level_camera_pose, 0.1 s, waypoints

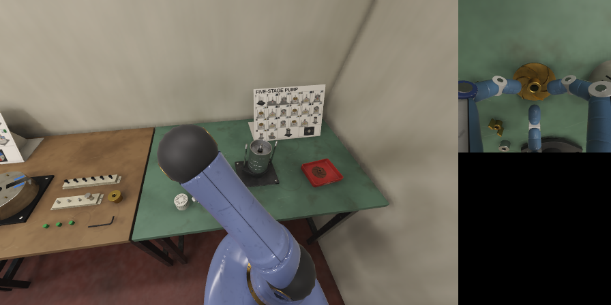R -95 731 377, 0 100 1, -93 0 37, 39, tips 0 -29 133, 23 14 133, -23 13 133. Base. Head -9 49. Camera 1617, 0 75 66, 100 0 0
R476683344500600501407500537039t500500500i500500500m500500500 B500500500 E500500

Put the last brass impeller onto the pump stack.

R476686344500600500407500537032t500501500i496498499m504498499 E502502
